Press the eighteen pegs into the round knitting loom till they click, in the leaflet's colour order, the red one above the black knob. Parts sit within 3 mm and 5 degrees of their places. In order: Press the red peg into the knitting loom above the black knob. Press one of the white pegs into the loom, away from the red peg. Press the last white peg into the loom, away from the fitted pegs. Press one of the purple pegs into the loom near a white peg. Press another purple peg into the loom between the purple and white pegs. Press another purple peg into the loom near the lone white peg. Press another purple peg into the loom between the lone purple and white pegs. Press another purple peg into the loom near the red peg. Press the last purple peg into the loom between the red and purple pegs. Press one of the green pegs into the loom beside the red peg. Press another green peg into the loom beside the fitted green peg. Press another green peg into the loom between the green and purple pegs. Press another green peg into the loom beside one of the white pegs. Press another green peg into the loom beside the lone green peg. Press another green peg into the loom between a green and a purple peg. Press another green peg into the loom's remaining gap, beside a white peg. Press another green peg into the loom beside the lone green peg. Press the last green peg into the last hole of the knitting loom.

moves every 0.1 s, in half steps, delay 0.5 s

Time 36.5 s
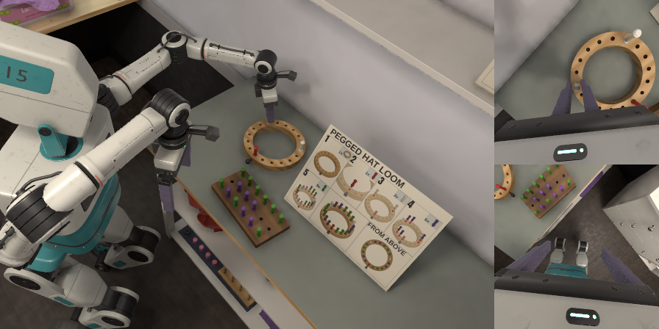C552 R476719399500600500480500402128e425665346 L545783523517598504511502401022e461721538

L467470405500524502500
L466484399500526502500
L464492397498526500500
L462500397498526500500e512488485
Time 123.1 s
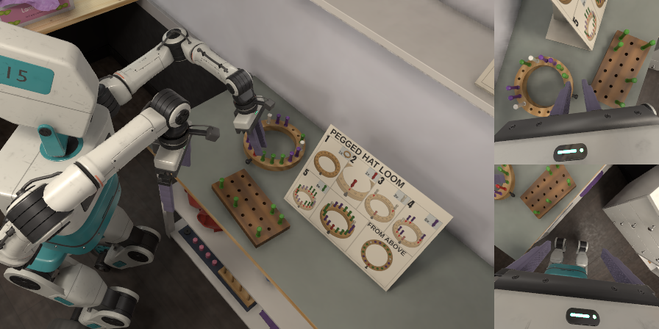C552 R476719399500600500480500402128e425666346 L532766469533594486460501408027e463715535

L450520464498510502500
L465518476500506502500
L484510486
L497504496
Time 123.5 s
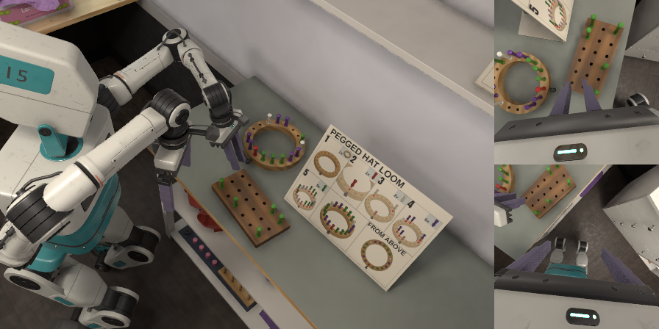C552 R476719399500600500480500402128e425666346 L514770455530594484451501413027e463716535

hold
hold
L500522500
L500544502
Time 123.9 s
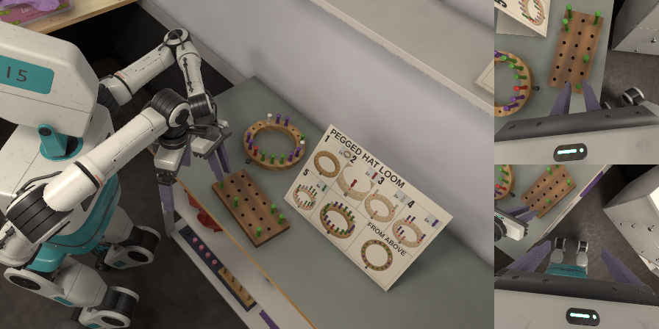C552 R476719399500600500480500402128e425665346 L504774448529594481445500416027e465715533

L500546502
L500534500
L500518498
L500506500
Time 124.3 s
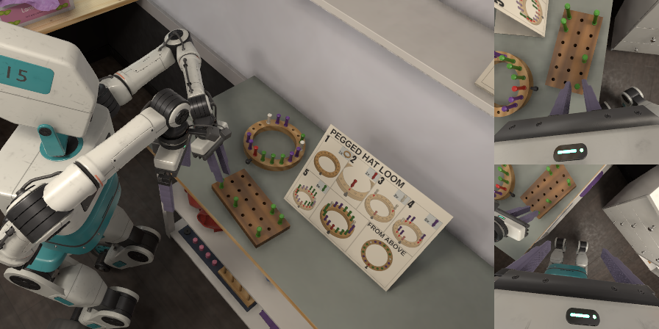C552 R476719399500600500480500402128e425665346 L504774448529594481445500416027e465715533

hold
L500500500500502500473
hold
hold
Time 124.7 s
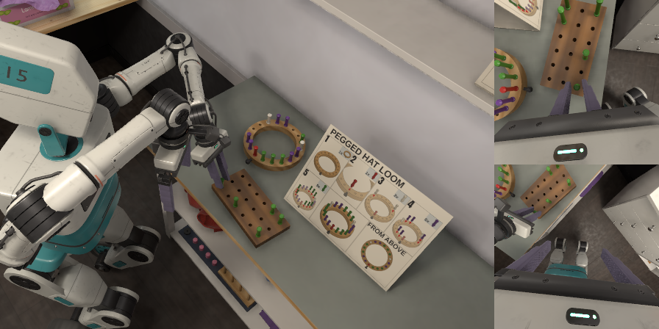C552 R476719399500600500480500402128e425665346 L504783448528594481445500416027e466719533

hold
hold
hold
hold
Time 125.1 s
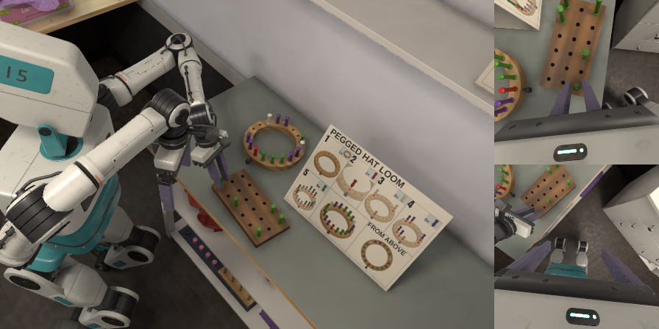C552 R476719399500600500480500402128e425665346 L504784448528594481445500417027e466719533

hold
L500482500
L500462500
L500438500
L503422504500498500500e492466499
L522428521500490500500
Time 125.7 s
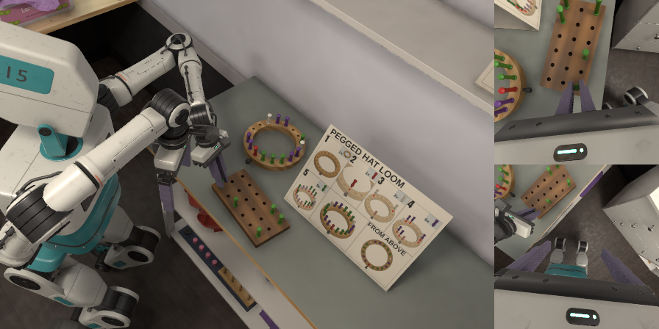C552 R476719399500600500480500402128e425665346 L504784448528594481445500417014e466719533

L545442540500482500500
L566460554500476500500
L575474564500474500500
L576484568500474498500
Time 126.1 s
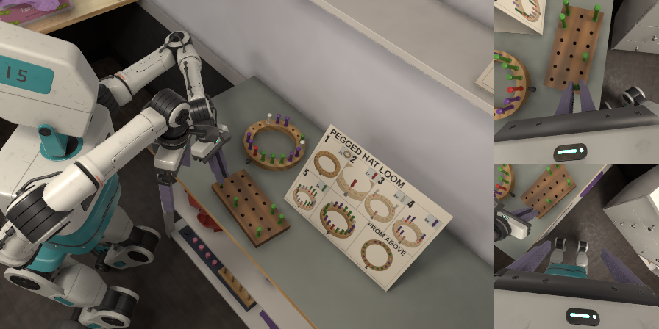C552 R476719399500600500480500402128e425666346 L504775448528594481445500417014e465716533

L578490570502476498500
L580494570502476498500e502496496
L578498568500474498500e505492493
L578500568500474498500
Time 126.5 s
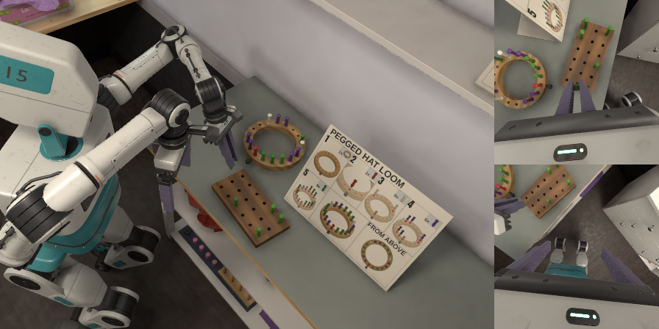C552 R476719399500600500480500402128e425666346 L513762456530594484455499411014e463712534

L580502568500474498500
L580506568502474498500
L578508568502474498500
L578510568502476498500
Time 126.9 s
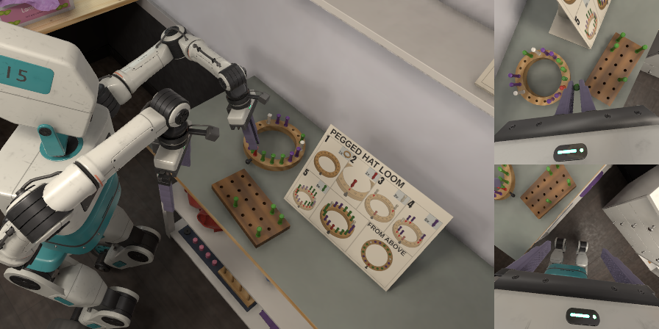C552 R476719399500600500480500402128e425665346 L531760471532594490473499404014e463713535

L576512568500476498500
L573514563500476498500
L566516554502478496500
L551518541502484496500
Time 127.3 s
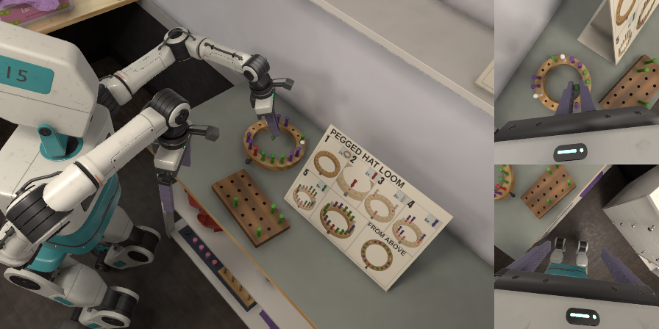C552 R476719399500600500480500402128e425665346 L548760487533594497493499400014e466713531

L535516528502490498500
L518510514502494498500
hold
hold
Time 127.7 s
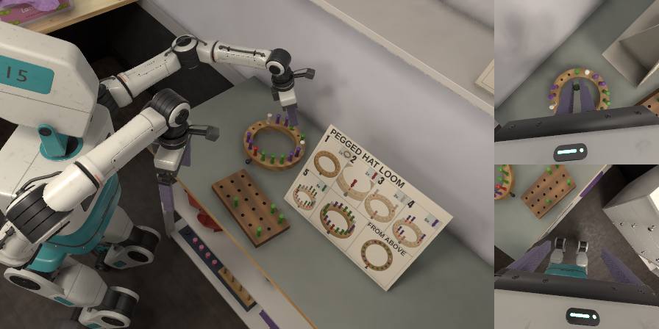C552 R476719399500600500480500402128e425665346 L565763502533594503511499401014e473714523

hold
L502528500e500506504
L502552500e497514510
L500556500498500500500
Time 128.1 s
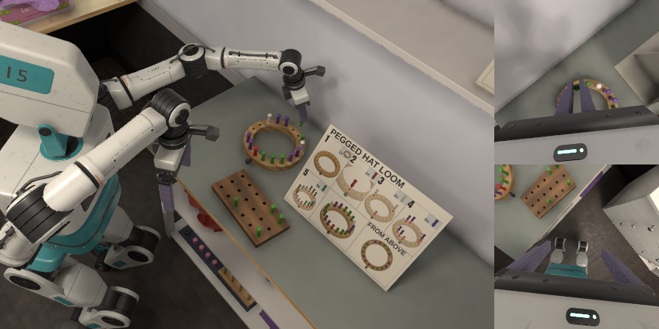C552 R476719399500600500480500402128e425666346 L573766509533594507520500402014e477716516

L500544498
L500532498
L500524500
L500520500
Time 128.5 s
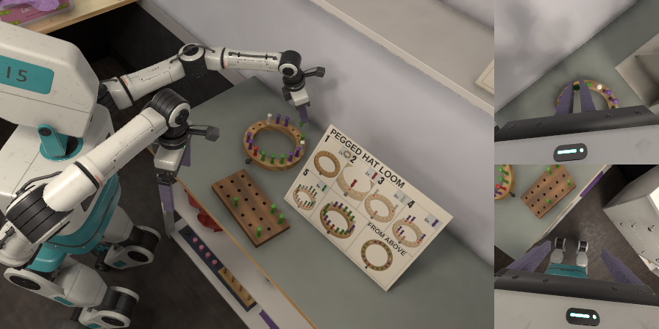C552 R476719399500600500480500402128e425666346 L573768509534594507520500402014e477716517

L500522500
L500528502
L500528502
L500528502
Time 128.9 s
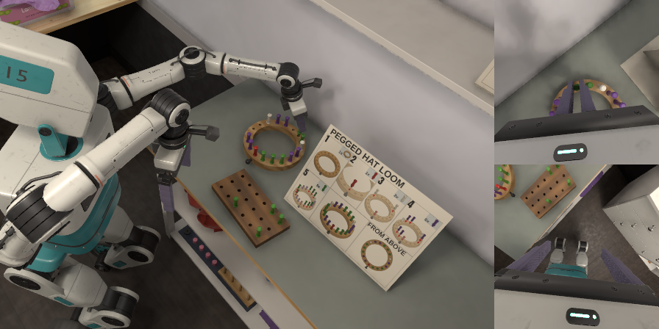C552 R476719399500600500480500402128e425666346 L573778508534594507520500402014e477720519

hold
hold
L498506500
L498496500
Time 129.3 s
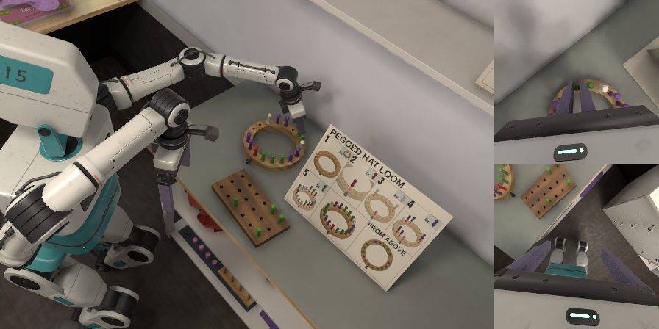C552 R476719399500600500480500402128e425665346 L573781509534594507520499402014e476722519

L498494500
hold
L500494498
hold
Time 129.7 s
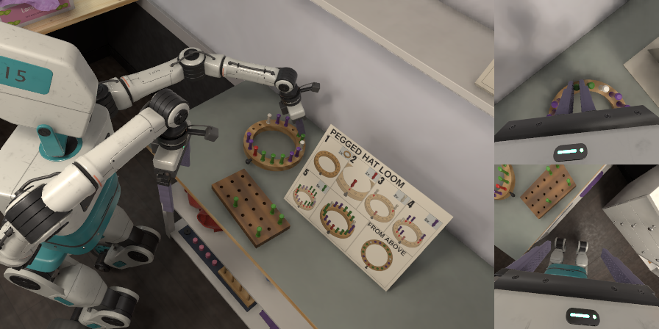C552 R475719399500600500480500402128e425666346 L573783509535594507520499402014e476722520

hold
L500502500
L500504500500500500510
L500504500500500500508
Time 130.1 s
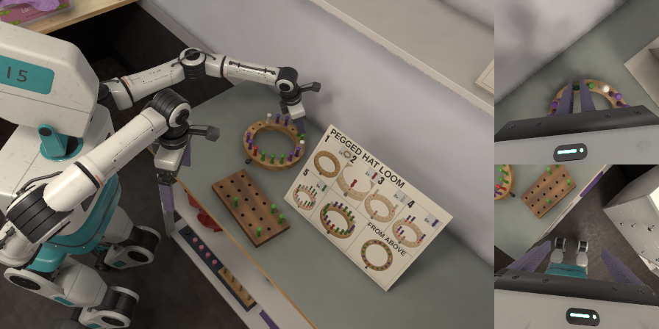C552 R476719399500600500480500402128e425666346 L573782509534594507520500402014e477722519

hold
hold
hold
hold
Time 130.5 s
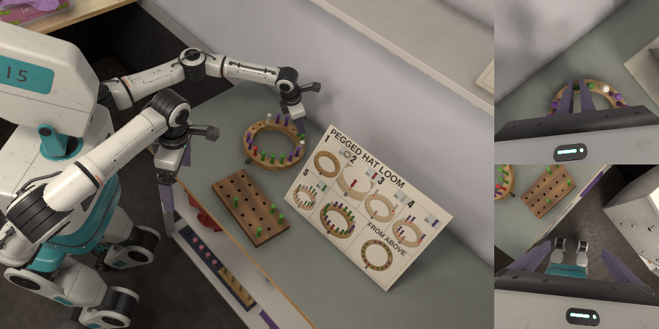C552 R476719399500600500480500402128e425666346 L573783509534594507520500402014e477722519

hold
hold
L500476500
L497450496500502500500
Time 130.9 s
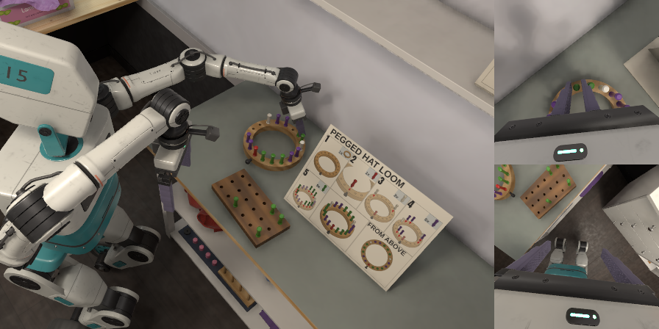C552 R476719399500600500480500402128e425666346 L573783509534594507520500402022e477722519

L483438476500510500500
L469442456500518500505e484468518
L457454436500522500500
L449470421500524502500
L448482411500526502500
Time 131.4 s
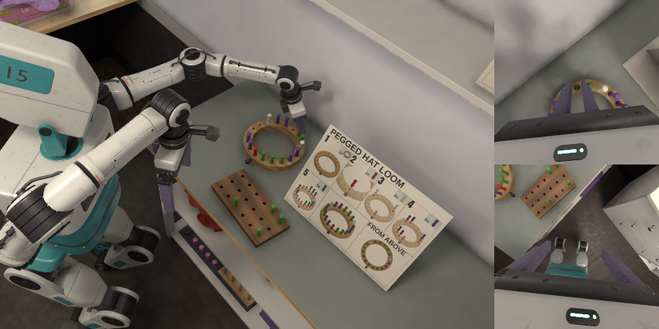C552 R476719399500600500480500402128e425666346 L573779509534594506520499402022e477722519

L451490409500526502500
L455494406500524500500e500490496
L460498402500524500500e506488487
L464504401500526502500e513492477
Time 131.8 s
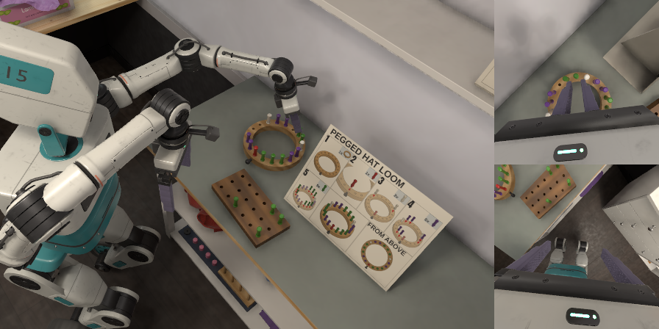C552 R476719399500600500480500402128e425666346 L565768497535594502506500400022e473716523

L468508401498526502500
L474510400498526502500
L478510401500524502500
L482514399500524500500e524498453
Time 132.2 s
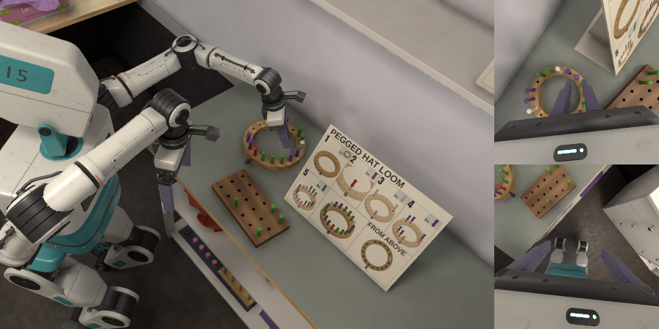C552 R476719399500600500480500402128e425666346 L555765477535594496487501401027e472714524

L486516400498526500500e524500449
L489520406498524500500e525504445
L494522417500520500500
L498520437500516500500
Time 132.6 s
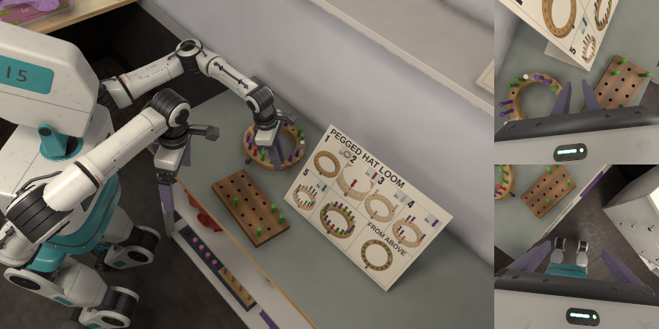C552 R476719399500600500480500402128e425666346 L548767454532594489468500405027e476713518

L499516458498512500500
L499510478498506500500
hold
hold
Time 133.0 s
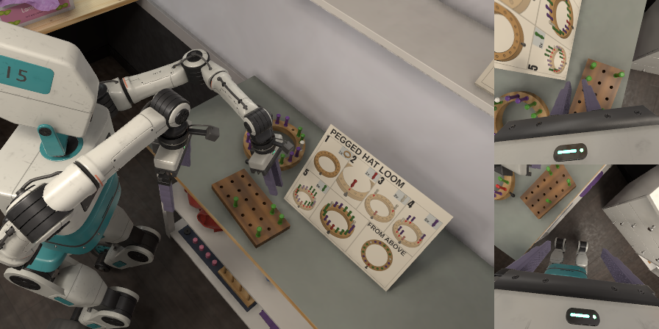C552 R476719399500600500480500402128e425665346 L545771433530594484451500413027e481713506

hold
L500522500
L500542500
L500546500
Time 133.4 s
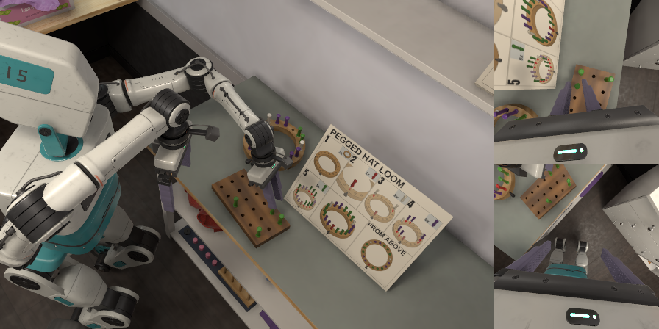C552 R476719399500600500480500402128e425666346 L545774425528594481445500416027e484715500

L502534500
L500518500
L500506500
hold
L500500500500500500473
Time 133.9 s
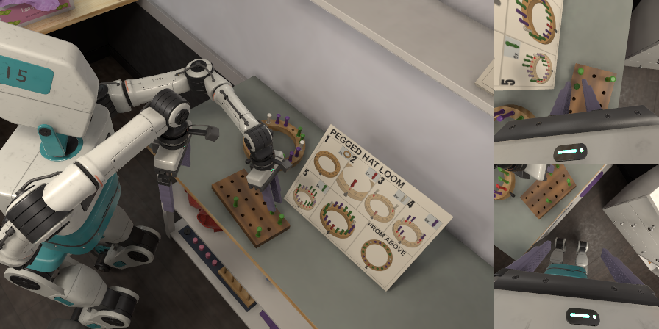C552 R476719399500600500480500402128e425666346 L545779425528594481445500416027e484718500

hold
hold
hold
hold
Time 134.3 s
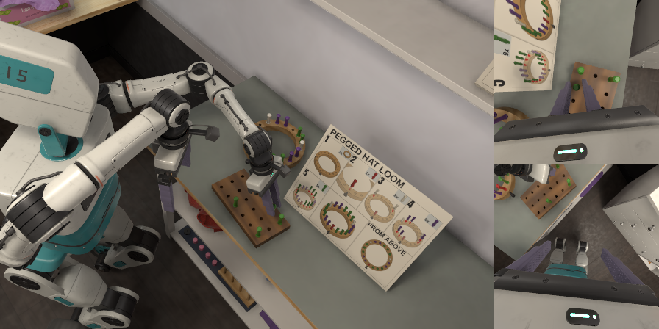C552 R476719399500600500480500402128e425666346 L545783425528594481445500416027e484720500

hold
hold
hold
L500484500
L500464500e496478500
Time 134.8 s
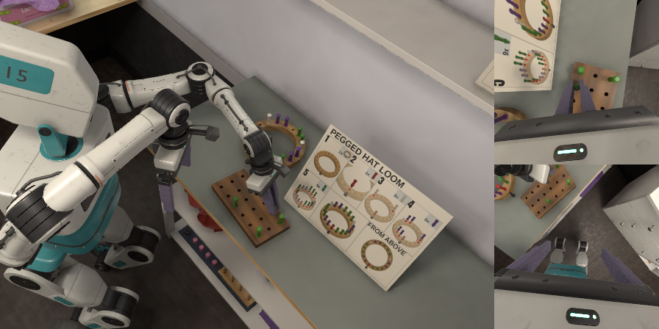C552 R476719399500600500480500402128e425666346 L545783425528594481445500416014e484720500

L500436500e495466495
L499420506e492462497
L498426532500498500500
L498442564500496500500
L501462589500496500500
L504476601500494500500
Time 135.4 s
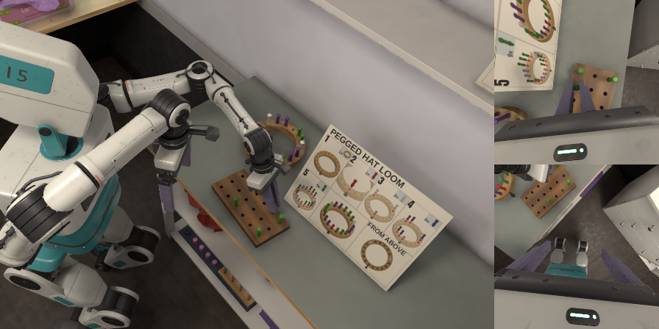C552 R476719399500600500480500402128e425666346 L545780425529594481445500416014e484718500

L507484606500494502500e470500565
L511490606502494502500e469498557
L515494607502494500500
L519496605502494500500
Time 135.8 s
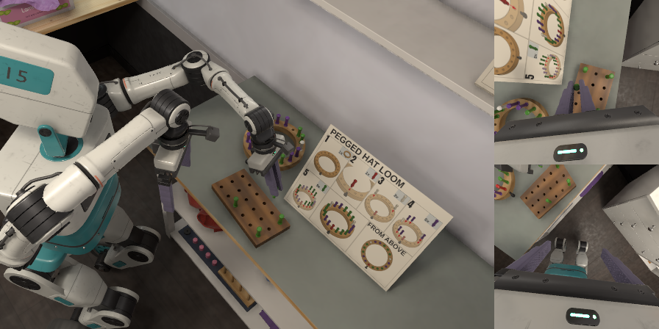C552 R476719399500600500480500402128e425666346 L545764432529594481446500416014e481711505

L523500606500494500500
L527504604500494500500
L532506603502494500500
L536508599502494500500e488502513
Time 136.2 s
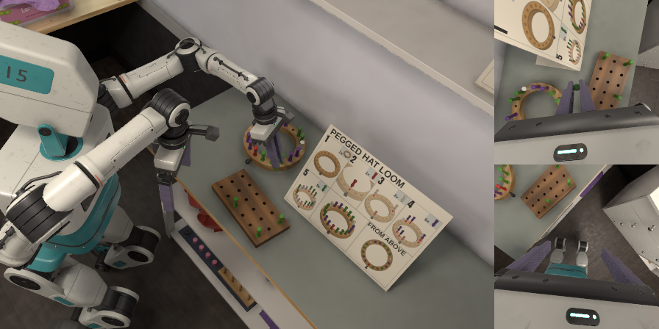C552 R476719399500600500480500402128e425665346 L546760455529594482450499413014e474712519

L542510598500494498500
L545510596500494498500
L544516588502494500500
L543516578502494498500
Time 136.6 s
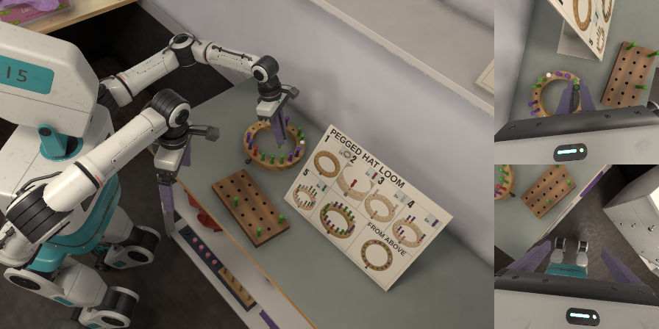C552 R476719399500600500480500402128e425666346 L551760479530594483454499411014e469715528

L535516559502496498500
L524516537502496498500
L512510516
L505502505
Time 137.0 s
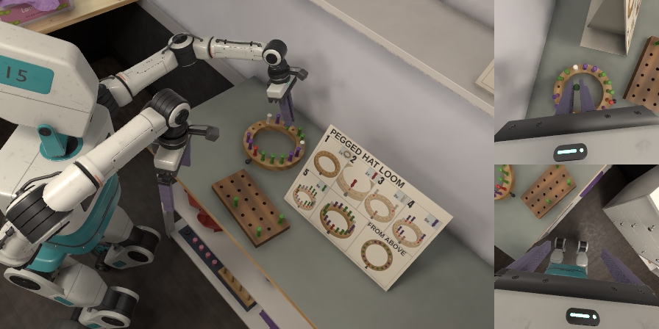C552 R476719399500600500480500402128e425665346 L560762501531594484457499410014e469716529

hold
hold
hold
hold
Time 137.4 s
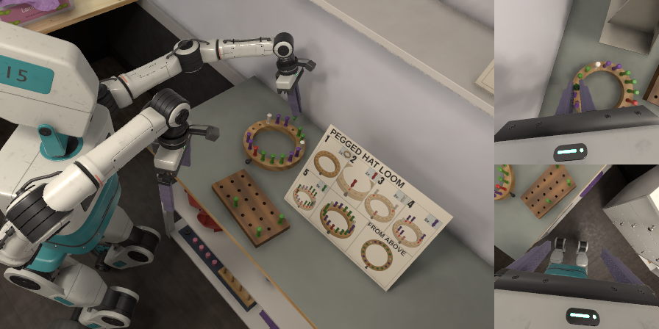C552 R476719399500600500480500402128e425665346 L567766514531594486460500408014e473718524

L500526498498500502500
L502552496496500501500
L502558498496500501500
L500546500
L498532500e495506507
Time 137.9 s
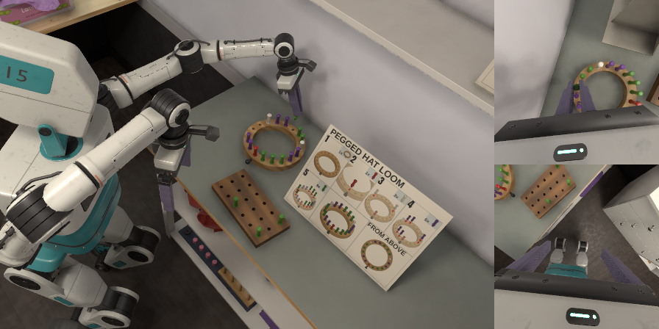C552 R476719399500600500480500402128e425666346 L568766515532594487461500408014e473718524

L500524500
L500520500
L500522500
L500526500
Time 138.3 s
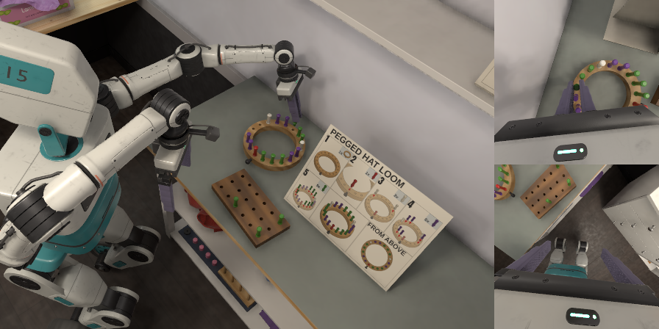C552 R476719399500600500480500402128e425666346 L568775515531594485461498408014e473722524

L500528502
L498528502
L498524502
hold
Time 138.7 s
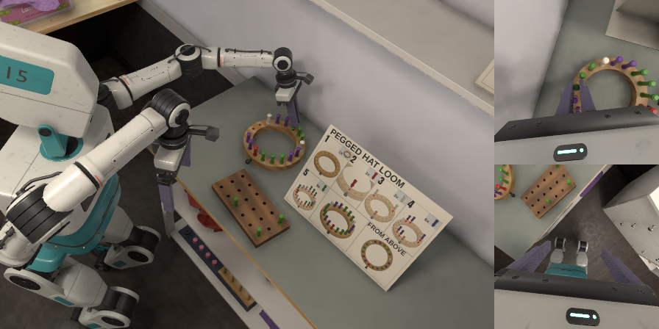C552 R476719399500600500480500402128e425666346 L568780515531594485461498408014e473724526

hold
L498506502
L498496500
L500494500
